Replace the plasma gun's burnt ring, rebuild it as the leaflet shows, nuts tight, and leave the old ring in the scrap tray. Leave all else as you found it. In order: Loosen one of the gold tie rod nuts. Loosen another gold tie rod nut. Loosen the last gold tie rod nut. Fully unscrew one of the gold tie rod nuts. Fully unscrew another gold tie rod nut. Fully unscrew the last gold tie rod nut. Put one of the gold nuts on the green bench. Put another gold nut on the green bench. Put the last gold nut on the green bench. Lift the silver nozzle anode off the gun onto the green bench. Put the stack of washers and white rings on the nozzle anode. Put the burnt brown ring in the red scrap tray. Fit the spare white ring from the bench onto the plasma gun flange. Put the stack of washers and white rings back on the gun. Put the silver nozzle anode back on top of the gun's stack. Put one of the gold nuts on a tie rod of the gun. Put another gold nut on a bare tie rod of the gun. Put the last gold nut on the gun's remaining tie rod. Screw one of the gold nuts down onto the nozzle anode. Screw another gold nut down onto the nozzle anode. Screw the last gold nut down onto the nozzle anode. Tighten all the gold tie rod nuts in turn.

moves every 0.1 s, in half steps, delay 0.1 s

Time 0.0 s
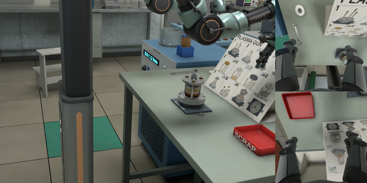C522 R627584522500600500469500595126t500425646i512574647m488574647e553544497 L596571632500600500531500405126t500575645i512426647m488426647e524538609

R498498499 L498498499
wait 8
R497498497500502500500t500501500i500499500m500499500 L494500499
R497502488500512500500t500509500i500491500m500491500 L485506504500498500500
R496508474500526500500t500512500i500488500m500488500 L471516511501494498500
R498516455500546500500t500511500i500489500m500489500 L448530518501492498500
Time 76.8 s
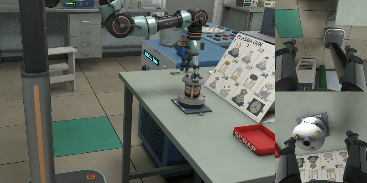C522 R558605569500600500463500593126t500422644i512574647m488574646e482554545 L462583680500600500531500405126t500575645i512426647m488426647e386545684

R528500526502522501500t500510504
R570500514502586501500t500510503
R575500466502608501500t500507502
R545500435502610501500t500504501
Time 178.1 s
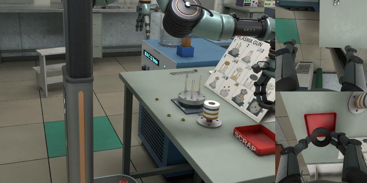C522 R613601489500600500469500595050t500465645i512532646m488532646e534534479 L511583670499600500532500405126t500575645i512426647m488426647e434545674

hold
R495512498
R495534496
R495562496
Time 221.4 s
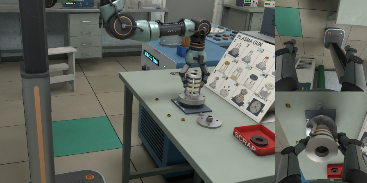C522 R564615560500600501594499533050t500466645i512533646m488533646e487553536 L459583680500600500534500406126t500575645i512426647m488426647e382545682

R497520501
R497518501
R498516499
R498512499
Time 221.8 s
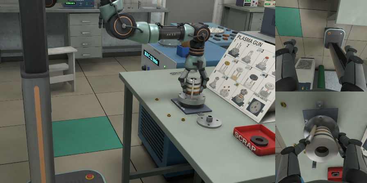C522 R563621560500600501594500533050t500466645i512533646m488533646e487553537 L459583680500600500534500406126t500575645i512426647m488426647e382545682

R498506499
hold
hold
R496500498t500511498i500490499m500491499
Rt500499500i500499500m500499500
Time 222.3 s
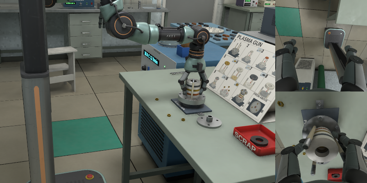C522 R564622560501600501594499533051t500466645i512534647m488534647e488553537 L459583680500600500534500406126t500575645i512426647m488426647e382545682

Rt500498500i500501500m500501500
Rt500497500i500503500m500503500
Rt500497500i500504500m500503500
R498500499t500492500i500508500m500508500
Rt500489500i500513500m500513500
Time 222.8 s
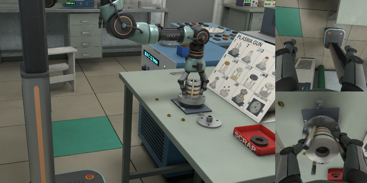C522 R563622560501600501594499533060t500461645i512538647m488538647e487553537 L459583680500600500534500406126t500575645i512426647m488426647e382545682

Rt500491500i500513499m500509500
R498498499i500506500
Ri500500499
Ri500498500
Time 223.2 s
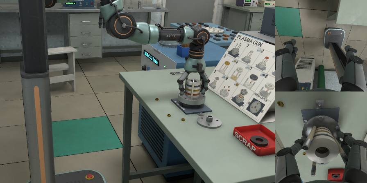C522 R563622560501600501594499533077t500453645i512547646m488547647e488553537 L459583680500600500534500406126t500575645i512426647m488426647e382545682

Ri500498500
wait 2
R498488499
R498470499
R499444497
R500422496499500502500
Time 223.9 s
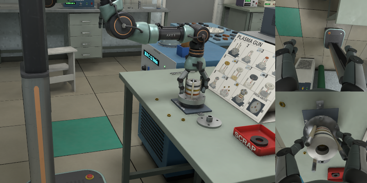C522 R563618560501600501594499533077t500453645i512547646m488547647e487553536 L459583680500600500534500406126t500575645i512426647m488426647e382545682

R503418486
R507432472
R514454453
R523472431
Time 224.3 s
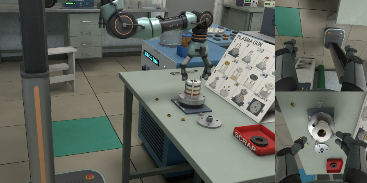C522 R565602556500600500594500533077t500453645i512547646m488547647e490551530 L459583680500600500534500406126t500575645i512426647m488426647e382545682

R528486411
R531496395
R530502397
R529508409
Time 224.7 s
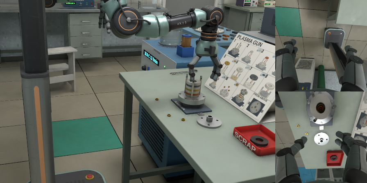C522 R570600539500600500594500533077t500453645i512547646m488547647e494547519 L459583680500600500534500406126t500575645i512426647m488426647e382545682

R522524433
R513542455
R506560474
R502576487
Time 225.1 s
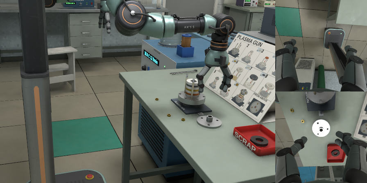C522 R576608523499600501594500533077t500453645i512547646m488547647e498542512 L459583680500600500534500406126t500575645i512426647m488426647e382545682

R499576497
R497560501
R497536501
R497514501
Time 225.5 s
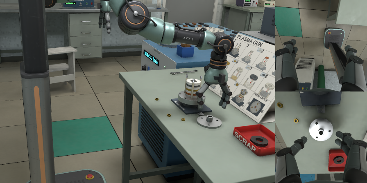C522 R576623522499600501594501533077t500453645i512547646m488547647e500543518 L459583680500600500534500406126t500575645i512426647m488426647e382545682

hold
hold
hold
hold
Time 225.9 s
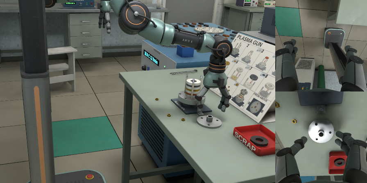C522 R576623522500600500594500533077t500453645i512547646m488547647e500543518 L459583680500600500534500406126t500575645i512426647m488426647e382545682

hold
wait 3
R498506499500506500500t500507500i500492500m500493500
R498516499500510500500t500511500i500488500m500488500
R498522499500510500500i500488500
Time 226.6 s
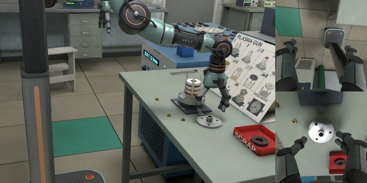C522 R576625522500600500595500530072t500455645i512544646m488544647e500543519 L459583680500600500534500406126t500575645i512426647m488426647e382545682

R498524499t500511500i500488500m500488500
R498522499t500508500i500493500m500493500
R498520499t500506499m500495499
R498516499t500502500i500497500m500497500
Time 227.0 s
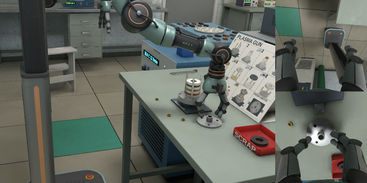C522 R576630522499600500596500527049t500467645i512532647m488532647e502542520 L459583680500600500534500406126t500575645i512426647m488426647e382545682

R497510501t500504499i500497499m500496499
R497504501t500512497i500491498m500491498
Rt500502500i500498500m500498500
Rt500508498i500493499m500493499
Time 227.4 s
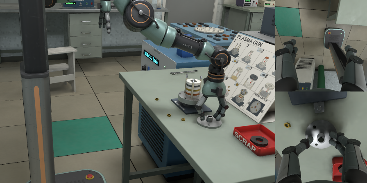C522 R576632522500600500596500527034t500475644i512526645m488526645e503542522 L459583680500600500534500406126t500575645i512426647m488426647e382545682

Rt500497502i500502501m500502501
Rt500497502i500501501m500501501
hold
Rt500503501i500496501m500496501
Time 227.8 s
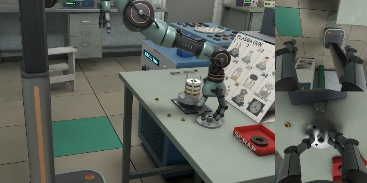C522 R576632522500600500596500527036t500473646i512526646m488526647e503542522 L459583680500600500534500406126t500575645i512426647m488426647e382545682

Rt500505500i500495500m500495500
Rt500506500i500495500m500495500
Rt500506500i500494500m500494500
Rt500506500i500495500m500495500
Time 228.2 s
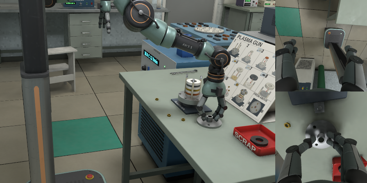C522 R576632522500600500596500527025t500479646i512521647m488521647e503542522 L459583680500600500534500406126t500575645i512426647m488426647e382545682

Rt500506500i500495500m500495500
Rt500501500i500494500m500494500
Ri500495500m500494500
Ri500494500m500494500
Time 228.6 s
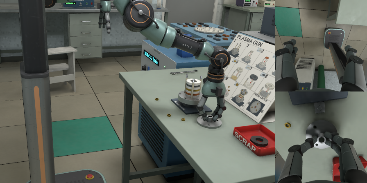C522 R576632522500600500596500527017t500482646i512516647m488516647e503542522 L459583680500600500534500406126t500575645i512426647m488426647e382545682

Rt500507498i500497499m500497499
Rt500518493i500490496m500491496
Rt500527487i500484492m500484492
Rt500528486i500481491m500481491
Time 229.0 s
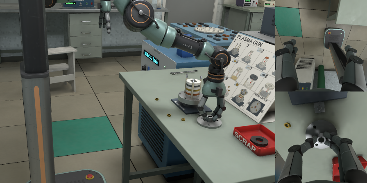C522 R576633522500600500596500527013t500484646i512513647m488513647e503542522 L459583680500600500534500406126t500575645i512426647m488426647e382545682

Rt500527486i500480491m500480491
R500494500
R500490500
R498484499
R498478499
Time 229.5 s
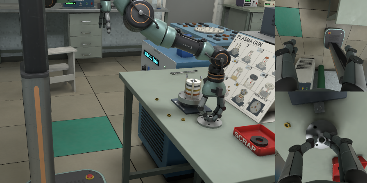C522 R576632522500600500596500527012t500485645i512513647m488513646e503542521 L459583680499600500534500406126t500575645i512426647m488426647e382545682

R498474499
R497474501
R497476501
hold
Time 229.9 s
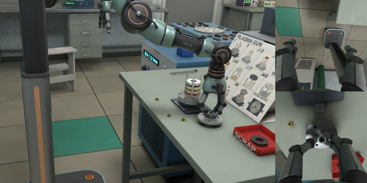C522 R576628522500600500596500527012t500485645i512513647m488513647e501543520 L459583680500600500534500406126t500575645i512426647m488426647e382545682

R498492499
hold
hold
R497474501
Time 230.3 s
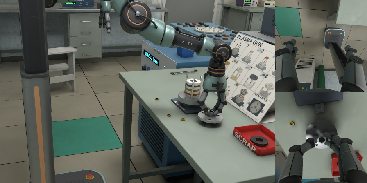C522 R576627522500600500596500527012t500485645i512513647m488513647e501543519 L459583680499600500534500406126t500575645i512426647m488426647e382545682

R497450501
R498416499
R497394501
R496394507
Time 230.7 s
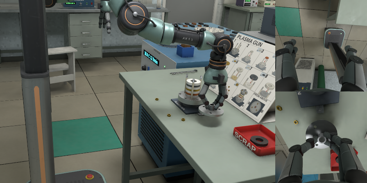C522 R576614522500600500596500527012t500485645i512513647m488513647e497543513 L459583680500600500534500406126t500575645i512426647m488426647e382545682

R491414518
R485438535500498500500
R481458557
R473476583502496501500
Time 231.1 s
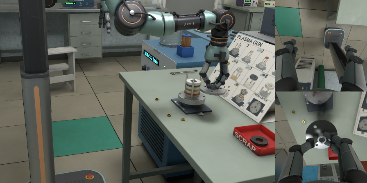C522 R574599527500600500596500528012t500485645i512513647m488513647e496543512 L459583680500600500534500406126t500575645i512426647m488426647e382545682

R465488603500494500500
R461494612500494500500t500525487i500479490m500480490
R461494612500494500500
R469496585
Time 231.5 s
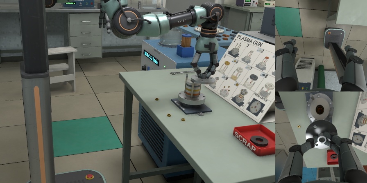C522 R568597547500600500595500531012t500485645i512514647m488513647e492549523 L459583680499600500534500406126t500575645i512426647m488426647e382545682

R480496555
R490496524502498501500
R496496505
hold
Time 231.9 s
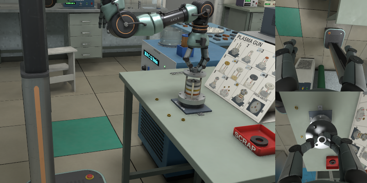C522 R564597560500600500594500533012t500485645i512513647m488513646e490552534 L459583680500600500534500406126t500575645i512426647m488426647e382545682

hold
hold
hold
hold
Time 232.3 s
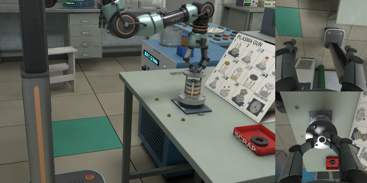C522 R564597560500600501594500533012t500485645i512513647m488513646e490552534 L459583680500600500534500406126t500575645i512426647m488426647e382545682

hold
hold
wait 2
R496500500499498497500
R494506499502496496500
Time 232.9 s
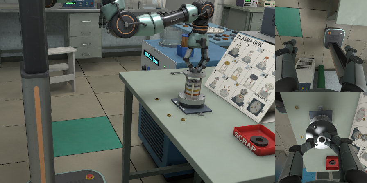C522 R564597560500600500594500534012t500485645i512513647m488513646e489552534 L459583680500600500534500406126t500575645i512426647m488426647e382545682

R494508499
R498504499502498496500
R498504499
R498504499
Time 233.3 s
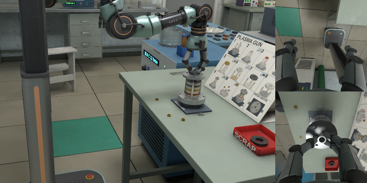C522 R563599560502600502593497536012t500485645i512513647m488513646e488552533 L459583680500600500534500406126t500575645i512426647m488426647e382545682

hold
hold
hold
R498500499
R498506499
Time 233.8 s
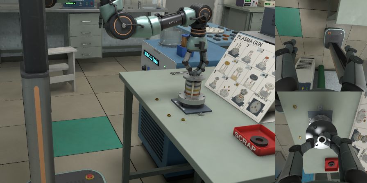C522 R563600560502600502593497536012t500485645i512513647m488513646e487552533 L459583680500600500534500406126t500575645i512426647m488426647e382545682

R498508499
R496510500
R496508500
R498506499
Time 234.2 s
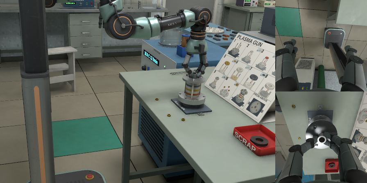C522 R563603560502600502593497536012t500485645i512513647m488513646e487553534 L459583680500600500534500406126t500575645i512426647m488426647e382545682

R498502499
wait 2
R498500499t500513495i500489495m500490496
Rt500499500i500499500m500499500
Rt500499500i500501500m500501500
